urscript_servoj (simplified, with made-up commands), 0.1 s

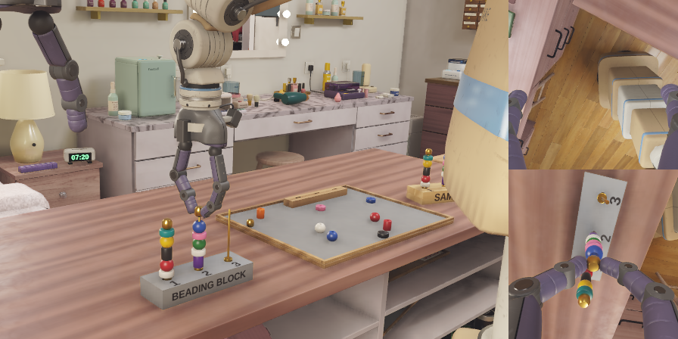R joints 99 -7 -126 57 -62 27 -3, 468 -92 130, 0 0 -100, -95 32 0, 10, tips 0 -13 146, 0 13 146. L joints 125 23 -122 78 -80 34 -131, 454 282 307, 0 0 -100, 0 -100 0, 126, tips 0 75 146, 0 -74 147. Torso joints 627. Base. Camera 95 687 410, 34 -91 -25, -93 -36 4
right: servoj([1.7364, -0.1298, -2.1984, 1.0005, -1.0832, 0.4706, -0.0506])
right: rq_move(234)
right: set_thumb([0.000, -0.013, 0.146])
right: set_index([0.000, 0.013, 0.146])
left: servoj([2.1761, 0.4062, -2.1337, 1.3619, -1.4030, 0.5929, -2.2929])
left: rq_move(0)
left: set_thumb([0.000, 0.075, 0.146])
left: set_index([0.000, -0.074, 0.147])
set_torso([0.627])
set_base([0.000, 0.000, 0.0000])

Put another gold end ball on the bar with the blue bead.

right: servoj([1.7306, -0.1316, -2.2008, 0.9980, -1.0804, 0.4677, -0.0503])
right: rq_move(255)
right: set_thumb([0.000, -0.009, 0.144])
right: set_index([0.000, 0.006, 0.144])
